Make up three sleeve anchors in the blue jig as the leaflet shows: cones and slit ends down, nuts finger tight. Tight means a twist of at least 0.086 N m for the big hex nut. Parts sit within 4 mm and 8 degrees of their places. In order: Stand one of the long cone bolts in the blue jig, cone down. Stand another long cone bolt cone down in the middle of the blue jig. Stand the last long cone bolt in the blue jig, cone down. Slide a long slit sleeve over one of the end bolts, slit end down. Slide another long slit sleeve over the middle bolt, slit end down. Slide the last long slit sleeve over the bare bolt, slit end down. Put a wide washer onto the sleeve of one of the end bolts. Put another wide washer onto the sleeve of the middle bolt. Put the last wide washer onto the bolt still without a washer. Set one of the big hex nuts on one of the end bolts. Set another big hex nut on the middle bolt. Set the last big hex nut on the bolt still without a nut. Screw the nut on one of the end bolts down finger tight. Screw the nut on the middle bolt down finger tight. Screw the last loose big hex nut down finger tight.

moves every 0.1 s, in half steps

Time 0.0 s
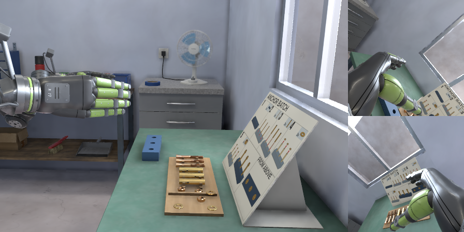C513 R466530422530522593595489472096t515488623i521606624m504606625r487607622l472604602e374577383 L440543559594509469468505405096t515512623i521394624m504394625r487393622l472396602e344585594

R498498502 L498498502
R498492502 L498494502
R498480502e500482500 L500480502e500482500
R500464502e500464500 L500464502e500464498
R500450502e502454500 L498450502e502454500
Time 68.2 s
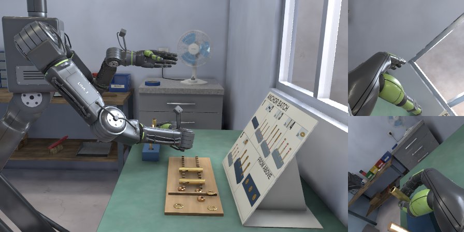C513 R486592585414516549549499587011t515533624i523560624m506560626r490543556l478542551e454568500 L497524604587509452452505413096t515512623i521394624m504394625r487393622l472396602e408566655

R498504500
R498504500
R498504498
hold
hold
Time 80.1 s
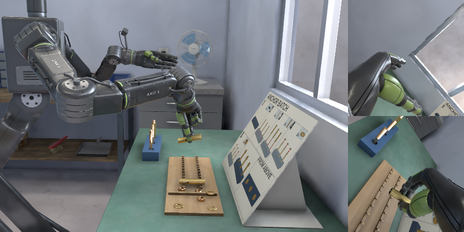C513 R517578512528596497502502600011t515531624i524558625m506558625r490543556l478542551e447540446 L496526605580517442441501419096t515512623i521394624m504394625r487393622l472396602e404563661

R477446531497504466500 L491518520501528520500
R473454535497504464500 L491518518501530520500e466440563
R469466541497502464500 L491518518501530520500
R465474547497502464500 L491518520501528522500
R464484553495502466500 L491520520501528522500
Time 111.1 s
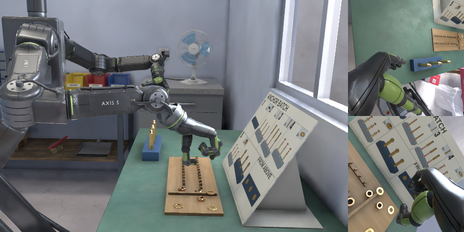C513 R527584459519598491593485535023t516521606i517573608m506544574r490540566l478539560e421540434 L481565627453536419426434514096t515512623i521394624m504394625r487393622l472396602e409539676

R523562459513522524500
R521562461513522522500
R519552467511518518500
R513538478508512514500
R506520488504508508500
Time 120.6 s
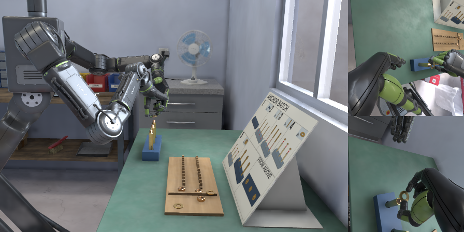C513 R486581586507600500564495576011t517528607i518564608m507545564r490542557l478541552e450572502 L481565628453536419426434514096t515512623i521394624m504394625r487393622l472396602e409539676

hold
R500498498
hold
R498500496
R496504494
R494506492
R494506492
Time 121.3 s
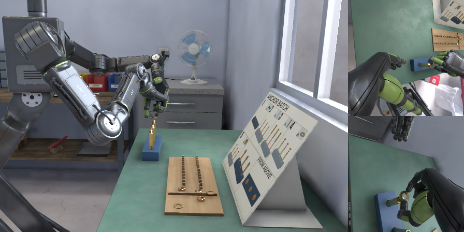C513 R486582585507600500564495576011t517528607i518564608m507545564r490542557l478541552e450572501 L481565628453536419426434514096t515512623i521394624m504394625r487393622l472396602e409539676

R496506492
R500506496
R502506498
R502504498
R502504496
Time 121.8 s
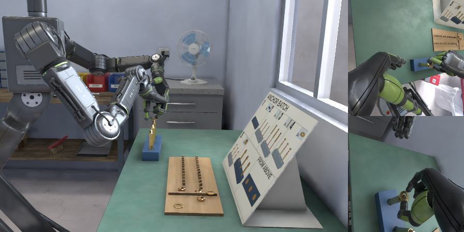C513 R486584585507600500564495576011t517528607i518564608m507545564r490542557l478541552e449573500 L481565628453536419426434514096t515512623i521394624m504394625r487393622l472396602e409539676

R502504498
R500506498
R498506498
R498508498
R498508498
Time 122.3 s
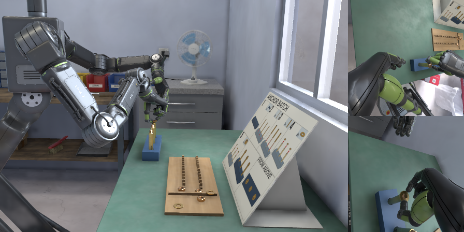C513 R486586585507600500564495576011t517528607i518564608m507545564r490542557l478541552e448573500 L481565628453536419426434514096t515512623i521394624m504394625r487393622l472396602e409539676

R498506496
hold
R498500498
hold
hold
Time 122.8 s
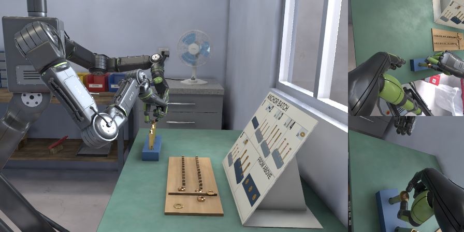C513 R486587585507600500564495576011t517528607i518564608m507545564r490542557l478541552e448574499 L481565628453536419426434514096t515512623i521394624m504394625r487393622l472396602e409539676

Rt500501499i500497499
Rt500500501i500499500
Rt500498500i500502500
Rt500495501i500504500
Rt499491500i499509500m500499502r500500502l500500502
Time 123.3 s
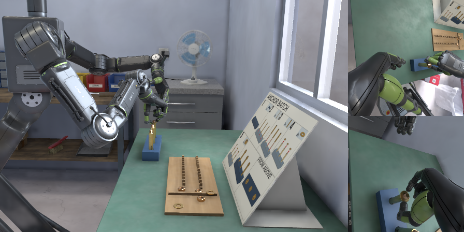C513 R486588585507600500564496576016t517524608i518567608m507545564r490542557l478541552e448574499 L481565628453536419426434514096t515512623i521394624m504394625r487393622l472396602e409539676

R498496498500500500500t499494499m500499505r500500503l501498503
Rm500500506r500500504l501497503
Rt500500499m500500506r500500503l501498503
Rm500500505r500498504l500499503
Rr500498504
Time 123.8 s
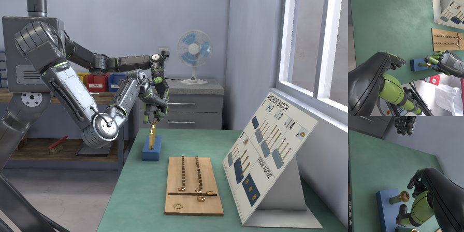C513 R486587585507600500564496576024t516520606i517573608m507544573r490541563l479538557e448574499 L481565628453536419426434514096t515512623i521394624m504394625r487393622l472396602e409539676

R498488498l500500502
R500470498r500500502
R502456494500500498500
R506450484500498494500l500501501
R511452464504496484500
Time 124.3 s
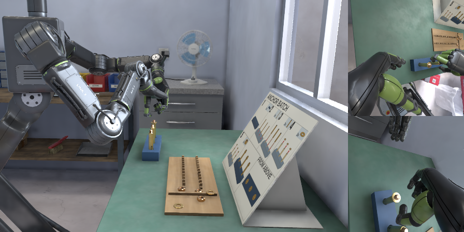C513 R487578583510599500563493577024t517520606i517573608m507544574r490540566l478539559e451571500 L481565628453536419426434514096t515512623i521394624m504394625r487393622l472396602e409539676

R518462437505496474500
R524470421505494466500
R527472415505494462500
R529474411507494464500
R531476407507494466500
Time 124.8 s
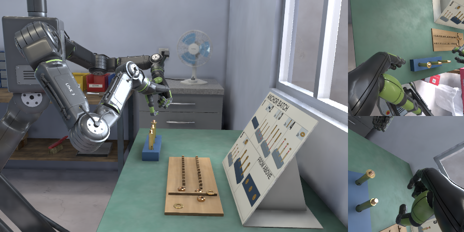C513 R496570561541591507553470579024t516520606i517573608m507544574r490540566l478539559e446569476 L481565627453536419426434514096t515512623i521394624m504394625r487393622l472396602e409539676

R533478401505492468500
R535482397503492474500
R537486397499492482500
R541490397498494488500
R541496397498494494500
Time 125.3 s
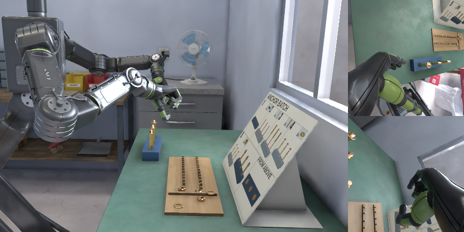C513 R506566534556582511541461583024t516520606i517573608m507544574r490540566l478539559e434551445 L481565627453536419426434514096t515512623i521394624m504394625r487393622l472396602e409539676

R541500397498494500500
R539506403496494506500
R537512411494494510500
R536518417494494512500
R534524421494496516500
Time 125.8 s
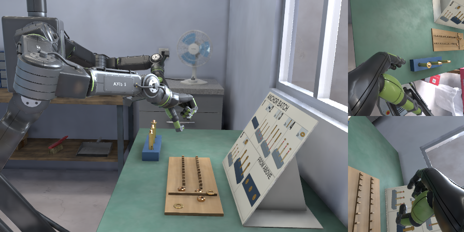C513 R517570509549587510538469587024t516520606i517573608m507544574r490540566l478539559e431525432 L481565627453536419426434514096t515512623i521394624m504394625r487393622l472396602e409539676

R532532425495496518500
R530540427493494522500
R532550423491492528500
R536554419491492532500
R538556417491492532500
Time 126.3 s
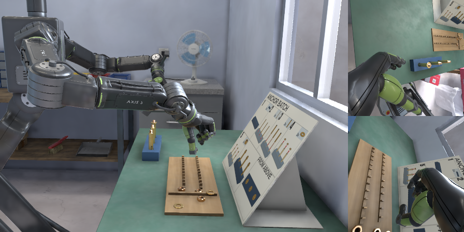C513 R526584488525597506539485591024t516520606i517573608m507544574r490540566l478539559e436530436 L481565627453536419426434514096t515512623i521394624m504394625r487393622l472396602e409539676

R534556419491492530500
R532554425491492530500
R526546435491494526500
R520534449493496520500
R511522466494498514500
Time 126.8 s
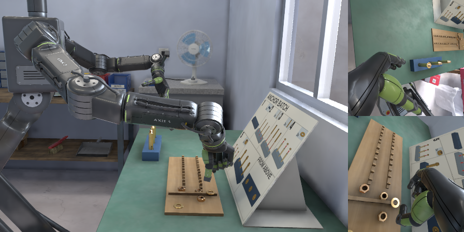C513 R533596471501600502535498594024t516520606i517573608m507544574r490540566l478539559e452538450 L481565627453536419426434514096t515512623i521394624m504394625r487393622l472396602e409539676

R504508486
R498500496496500500500
hold
hold
hold
hold
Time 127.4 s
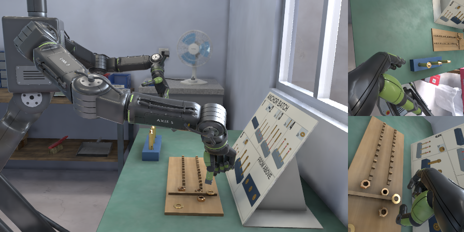C513 R533597470500600500535500594024t516520606i517573608m507544574r490540566l478539559e454538452 L481565627453536419426434514096t515512623i521394624m504394625r487393622l472396602e408539676

R498498504
hold
hold
hold
R496506502500492500500
R496516502500482500500
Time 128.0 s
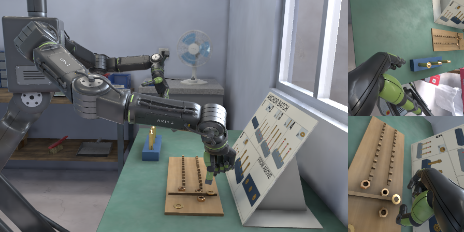C513 R533598470500600500533500595024t516520606i517573608m507544574r490540566l478539559e455539453 L481565627453536419426434514096t515512623i521394624m504394625r487393622l472396602e408539676

R498524502500478500500
R498526504500478500500
R496528504500484500500
R494528502500492500500
R494524500
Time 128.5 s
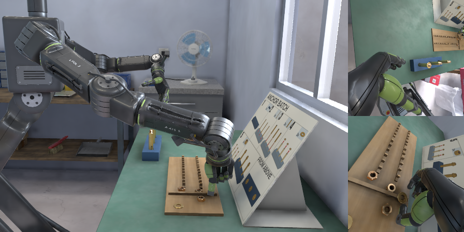C513 R533606470500600500517500598024t516520606i517573608m507544574r490540566l478539559e463540463 L481565627453536419426434514096t515512623i521394624m504394625r487393622l472396602e408539676

R496516500
R496508500
hold
hold
hold
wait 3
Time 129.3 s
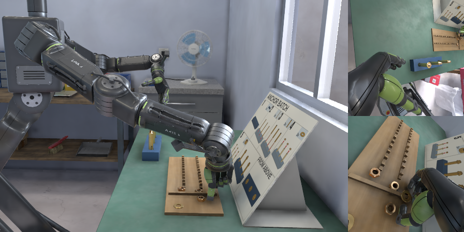C513 R533608470500600500517500599024t516520606i517573608m507544574r490540566l478539559e464540465 L481565627453536419426434514096t515512623i521394624m504394625r487393622l472396602e408539676

hold
Rt500504500i500495500
hold
Rt501505500i501495500
Ri501495500
Ri501495500
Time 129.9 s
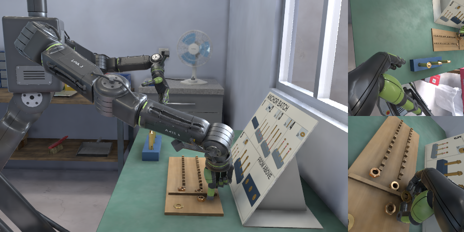C513 R533608470500600500517500599014t517525606i518566608m507544574r490540566l478539559e464540465 L481565627453536419426434514096t515512623i521394624m504394625r487393622l472396602e408539676

Rt500502500i500495500
Rt500503500i500495500
Rt500500499i500499499
Rt500502499i501497498m500500498r500500497l501500498
Rm500500497
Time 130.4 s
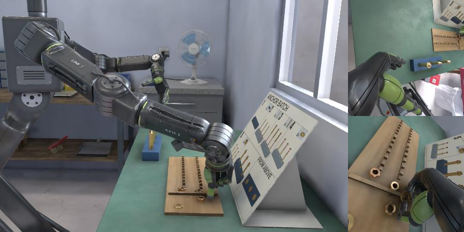C513 R533608470500600500517500599012t517527606i518563607m507544573r490540565l479539558e464540465 L481565627453536419426434514096t515512623i521394624m504394625r487393622l472396602e408539676

Rt500504499i500496499m500500497r500500497l501500497
Ri500496499m500500497r500500497
Rm500500497r500500497l500500498
Rt500503498i501495499m500500497r500500497l500500498
Rt500503500i500497500m500500497r500500497l500501498
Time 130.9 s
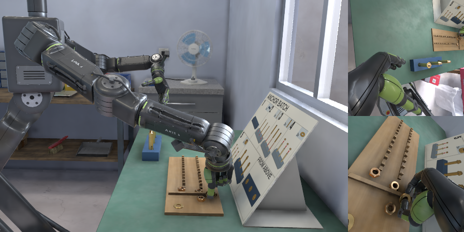C513 R533608470500600500517500599006t517530605i519558606m507544567r490540560l479539555e464540465 L481565627453536419426434514096t515512623i521394624m504394625r487393622l472396602e408539676

Ri500497500m500500497r500501498l501501498
Rt500503500r500501498l500501498
Ri501497499
R498494502r499501499l500501499
R498490502t501502500i501496499
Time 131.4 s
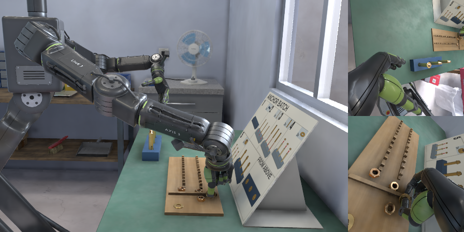C513 R533608470500600500517500599001t517534605i519556607m507544565r490541558l478541552e464540465 L481565627453536419426434514096t515512623i521394624m504394625r487393622l472396602e408539676

R496484502i500496499r500501499
R496482502t500502500m500501499
R496478500t500503501i500498501m499500509r500498509l500498508
R498480500t499504501i500497501r500498509
Rt500504501i500498501
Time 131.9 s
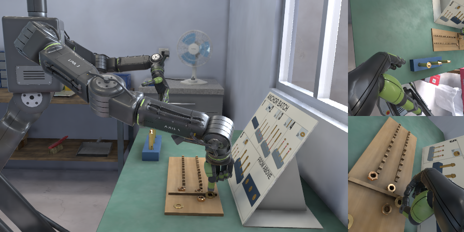C513 R533604470500600500517500599000t518538606i519552607m506543573r490540565l478539559e462539462 L481565627453536419426434514096t515512623i521394624m504394625r487393622l472396602e408539676

Rt500504500
Rt500499500i500504500m500500501
R498486502t499486500i498516500
R498472502t499482501i498520500
R498466500t499485500i498515500
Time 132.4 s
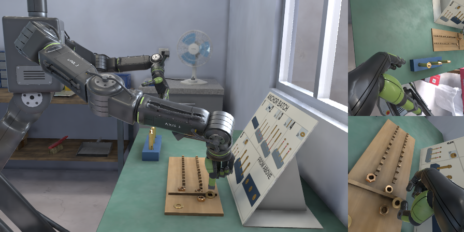C513 R533600470500600500517500598016t517525607i517569608m506544574r490540566l478539560e461539460 L481565627453536419426434514096t515512623i521394624m504394625r487393622l472396602e408539676

R496468500
R496478502
hold
R498496502
hold
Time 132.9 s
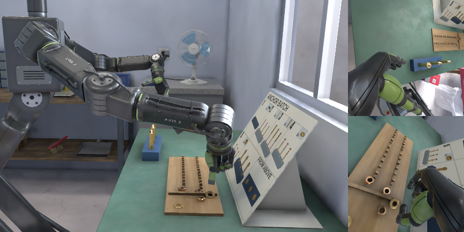C513 R533597470500600500517500598023t516521607i517573608m506544574r490540566l478539560e460538458 L481565627453536419426434514096t515512623i521394624m504394625r487393622l472396602e408539676

hold
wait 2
R498496500502508500500
R498496498504518504500
R496498496504526506500
R496498496506532508500
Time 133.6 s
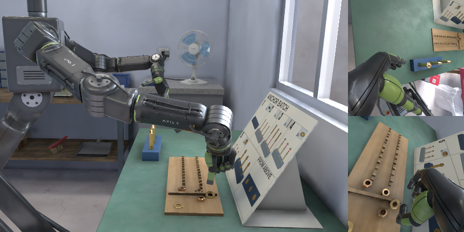C513 R533597470497600502529498596023t516521607i517573608m506544574r490540566l478539560e458539456 L481565627453536419426434514096t515512623i521394624m504394625r487393622l472396602e408539676

R496496496508534508500
R498496496508534508500
R498498496506536508500
R498498498506536508500
R496496496508536508500
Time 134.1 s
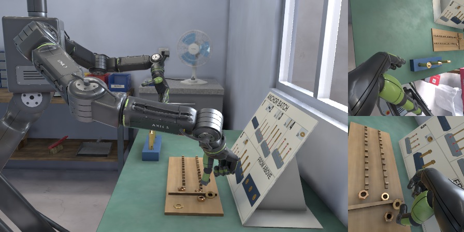C513 R533597469491599511558496581023t516521607i517573608m506544574r490540566l478539560e452540451 L481565627453536419426434514096t515512623i521394624m504394625r487393622l472396602e408539676

R496496496508536508500
R496498496506534510500
R498498498508534510500
R498498498508536508500e479492481
R498498498506536508500
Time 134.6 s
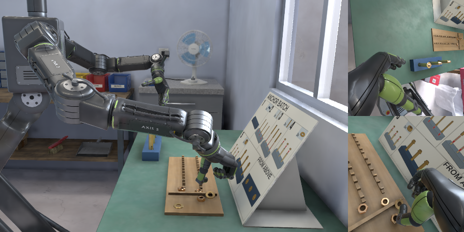C513 R532597469488597522582497557023t516521607i517573608m506544574r490540566l478539560e445540445 L481565627453536419426434514096t515512623i521394624m504394625r487393622l472396602e409539676

R496498496506534508500
R496498498508534508500
R496498498508536508500
R496498498506536508500
R496498496506536508500
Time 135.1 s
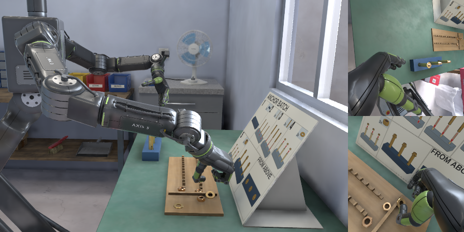C513 R532597468490594532596501527023t516521607i517573608m506544574r490540566l478539560e440537441 L481565627453536419426434514096t515512623i521394624m504394625r487393622l472396602e409539676

R496498498508534508500
R496498498508532508500
R498496498506532508500
R498498500504526506500
R496498500504516504500
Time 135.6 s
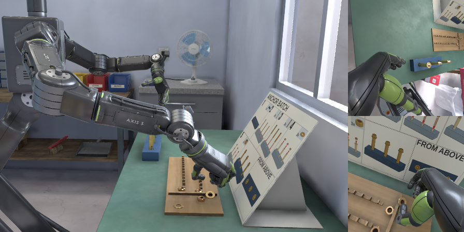C513 R532598468494591541600507498023t516521607i517573608m506544574r490540566l478539560e437534438 L481565627453536419426434514096t515512623i521394624m504394625r487393622l472396602e409539676

R496496500502508502500
hold
hold
R498498500500500500500
R498502500
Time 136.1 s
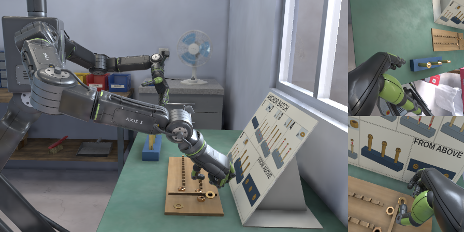C513 R532597468495591542600508495023t516521607i517573608m506544574r490540566l478539560e437533437 L481565627453536419426434514096t515512623i521394624m504394625r487393622l472396602e409539676

R496518502500502502500
R494536502
R496540502500502500500
R498534500
R496526500
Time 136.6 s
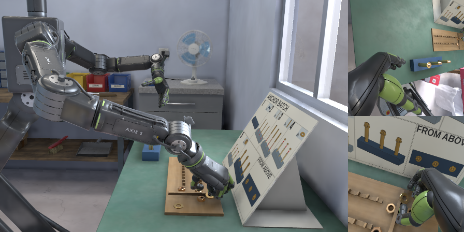C513 R532606468494591542599509493023t516521607i517573608m506544574r490540566l478539560e438538440 L481565627453536419426434514096t515512623i521394624m504394625r487393622l472396602e409539676

R496518500
R498508500
R498500500
hold
hold
Rt501505500i501495500
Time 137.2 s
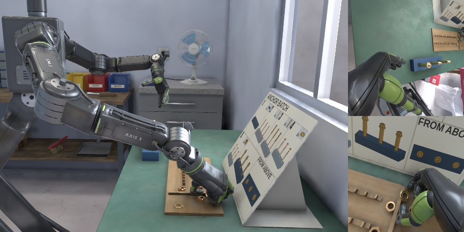C513 R531609468495591542599509493022t516521607i517573608m506544574r490540566l478539560e438540440 L481565627453536419426434514096t515512623i521394624m504394625r487393622l472396602e409539676

hold
Ri500495500
Rt500502500i500495500
Ri500495500
Rt500502500i501495500
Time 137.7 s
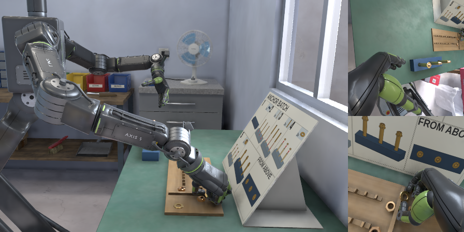C513 R531609468495591542599509493013t517526607i518564608m506543574r490540566l478539560e438540440 L481565627453536419426434514096t515512623i521394624m504394625r487393622l472396602e409539676

Rt501503500i501495500
Rt500504500i500495500
Rt500501499i500498499r500500499l501500499
Rt500504497i501496497m500500497r500500497l501500497
hold
Rt500505498i501494498m500500497r500500497l501500497
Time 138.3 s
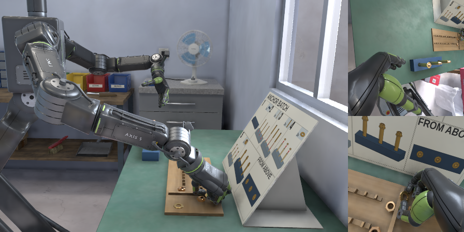C513 R531609468495591542599509493010t518528607i518564608m506543571r490540563l479539557e438539440 L481565627453536419426434514096t515512623i521394624m504394625r487393622l472396602e409539676

Rm500500497r500500497
Rm500500497r500500497l500500498
hold
Rm500500497r500501498l500500498
hold
hold
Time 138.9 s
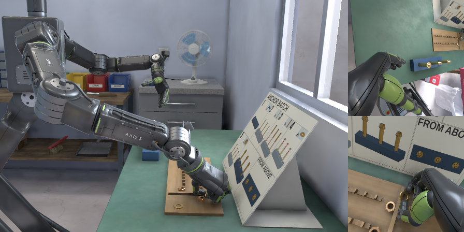C513 R531609468495591542599509493010t518528607i518563609m506544566r490541559l479539554e438539440 L481565627453536419426434514096t515512623i521394624m504394625r487393622l472396602e409539676

Rm500501498r500501498l500501499
R498492502
R498488502
R498482500
R498478500
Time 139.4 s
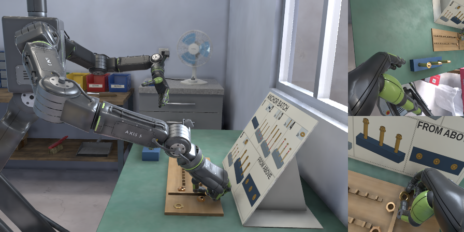C513 R531606468495591542599509493011t518528607i518563609m506545564r490541558l478540553e437538440 L481565627453536419426434514096t515512623i521394624m504394625r487393622l472396602e409539676

R500470502
R500462502
R498458500
R498464502e498474490
R498476502e502482494
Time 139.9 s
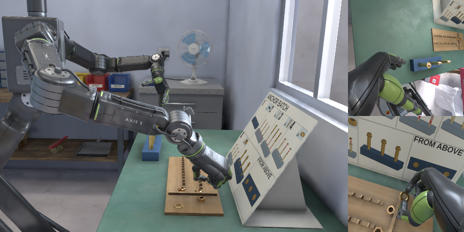C513 R531598468495591542599509493011t518528607i518563609m506545564r490541558l478540553e437533437 L481565627453536419426434514096t515512623i521394624m504394625r487393622l472396602e409539676

Re502498500
hold
hold
R492478512498496492500
R487456526496492484500
